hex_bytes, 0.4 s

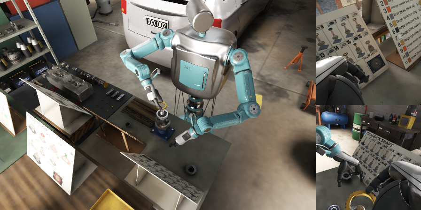R -17 821 762, 50 87 -5, -9 0 -100, 27, tips 16 20 125, 16 78 125, 7 45 63. L 70 973 594, -27 91 33, 77 0 64, 55, tips 16 1 125, 15 -95 126, 6 -43 74. Base. Camera 1105, -3 74 68, 100 4 0

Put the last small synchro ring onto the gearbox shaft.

7FA80B837800800800E208008008008008008008008008008008008008008008006B2800800800800800800800800800800800800
